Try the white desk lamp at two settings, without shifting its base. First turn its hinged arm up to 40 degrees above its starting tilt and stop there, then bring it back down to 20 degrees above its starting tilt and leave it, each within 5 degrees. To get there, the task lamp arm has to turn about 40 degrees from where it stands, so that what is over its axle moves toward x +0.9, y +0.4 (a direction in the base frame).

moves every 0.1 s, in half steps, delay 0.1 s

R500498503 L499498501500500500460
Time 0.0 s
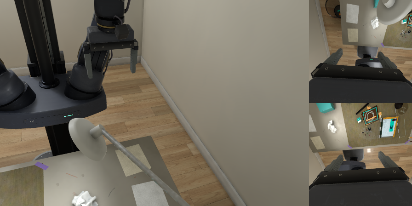C537 R384589361500600500406500465110e336538423 L478589396500600500406500465110e473538474

L506502489496498504460
L516506470490492509460
L527510452485488516500
R499500501 L529512439479484521460
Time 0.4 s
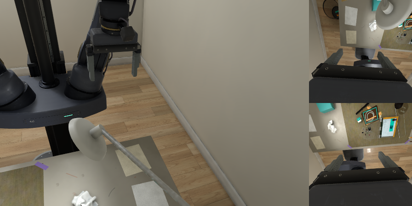C537 R384589361500600500406500465110e336538423 L480590392495600495408494461100e474539473

L531512438476482524460
L528510441475480523467
L523510448476480521500
L520508450475480523500
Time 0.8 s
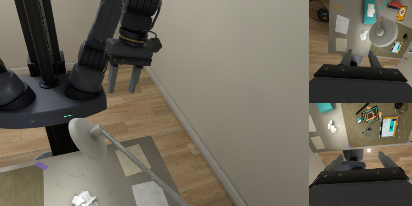C537 R384589361500600500406500465110e336538423 L486593379481595478417472453046e477540468

L518508452473480521500
L517508453473480521500
L514508455475480523500
L511510458475480523500
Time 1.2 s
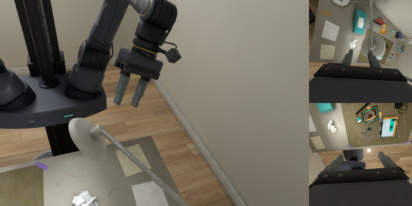C537 R384589361500600500406500465110e336538423 L490595368470585457431450448046e479542467

L509510459473480521500
L509508462475480520500
L508506464475480520500
L507508462473480521500
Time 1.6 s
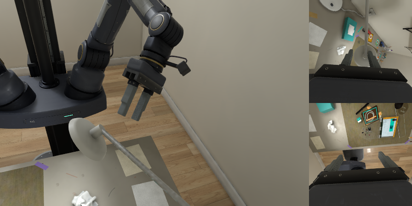C537 R384589361500600500406500465110e336538423 L493597359466570438448431450046e482543467

L506508465475482520500
L505506472478484517500
L503504482484488515500
L502502487488492511500
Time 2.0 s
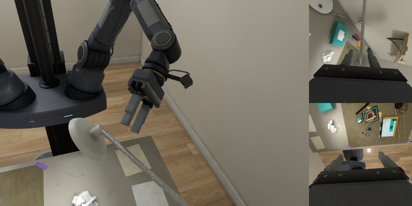C537 R384589361500600500406500465110e336538423 L494599352466554423464417458046e485545467

L502500493493494504500
L499500499
L499498501499500501500
hold
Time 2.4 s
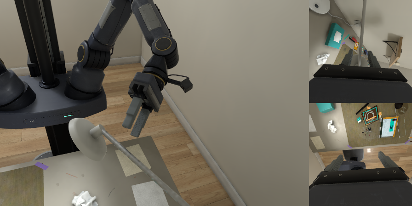C537 R384589361500600500406500465110e336538423 L494600350467549419469414460046e486545466

L499498501500500500500
hold
hold
hold
hold
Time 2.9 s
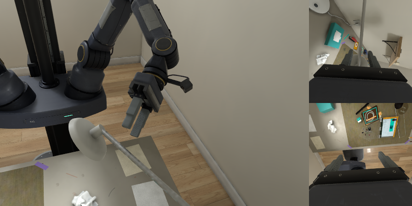C537 R384589361500600500406500465110e336538423 L494600350467549419469414461046e486545466

L498498504
hold
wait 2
L491506487
L485516471
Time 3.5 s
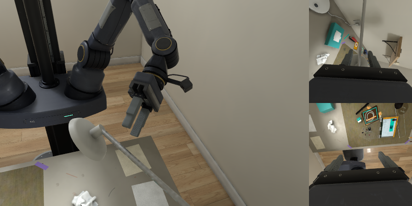C537 R384589361500600500406500465110e336538423 L494600350467549419469414461046e486545467

L479524455
L477528450499498499500
L478524458
L486514472
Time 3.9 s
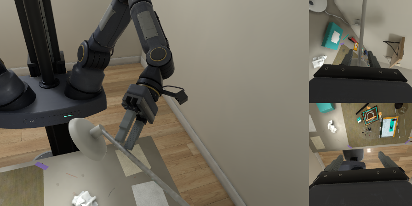C537 R384589361500600500406500465110e336538423 L491605342467549419469414460046e488548459

L494506490
hold
hold
hold
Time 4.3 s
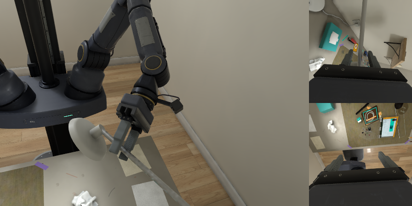C537 R384589361500600500406500465110e336538423 L489607338467549419469414461046e489549456

L499498501500500500467
hold
hold
hold
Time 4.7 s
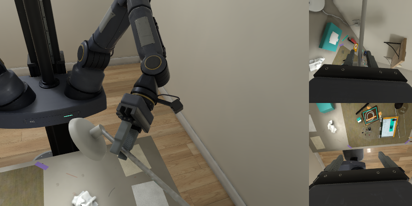C537 R384589361500600500406500465110e336538423 L489607338467549419469414461029e489549456

hold
hold
L499494501
L499482501499500508500
L500464500500500518500
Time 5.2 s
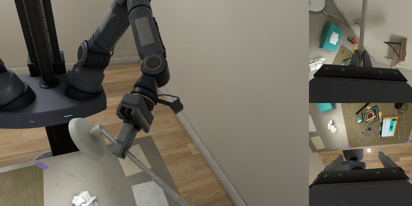C537 R384589361500600500406500465110e336538423 L489607338467549419469414460014e488549456

L503440497500498527500
L506428495502496533500
L508422491502494536500
L511420488502492538500
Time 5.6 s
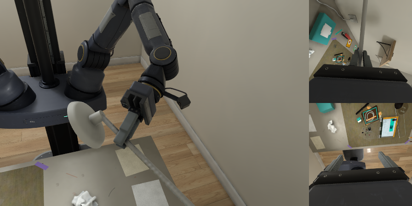C537 R384589361500600500406500465110e336538423 L490595337459543419488410458014e489549456

L514424485502492538500
L515426481502492536500
L520426477502490536500
L523428474503488537500
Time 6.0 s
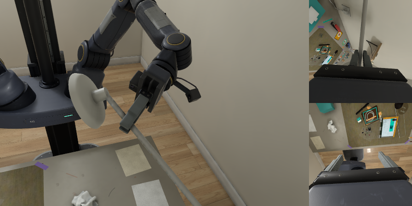C537 R384589361500600500406500465110e336538423 L493580334453533418515411456014e489551454

L526432475503486537500
L529432472504484534500
L530440473504486531500
L526450475503488527500
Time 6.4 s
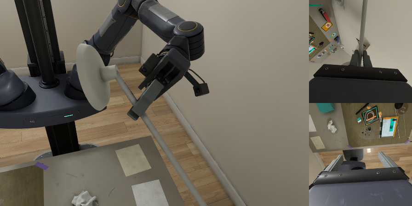C537 R384589361500600500406500465110e336538423 L498567328454524415540420456014e490553449

L518464481502490520500
L514474485502492514500
L507484493
hold
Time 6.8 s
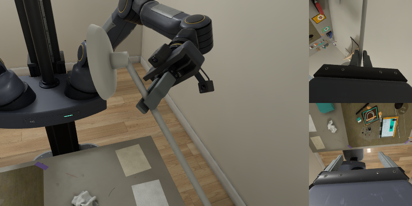C537 R384589361500600500406500465110e336538423 L502561325455520413553427456014e490556445

hold
hold
L499496499
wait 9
L493508507498502494500
L484522515495504486500
L475540523496510477500
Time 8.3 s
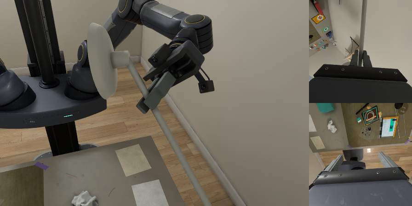C537 R384589361500600500406500465110e336538423 L502561325455520413551425457013e490556445

L469552528496512471500
L469558528496512469500
L471558528496512466500
L477552523498510470500
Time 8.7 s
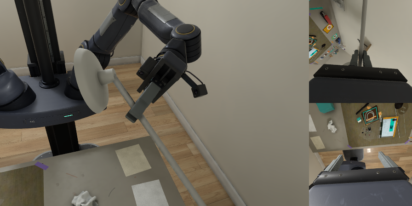C537 R384589361500600500406500465110e336538423 L496572331453526416530415457013e490552451

L482544519497508476500
L487534512498506483500
L490522509499504487500
L494512505501502492500
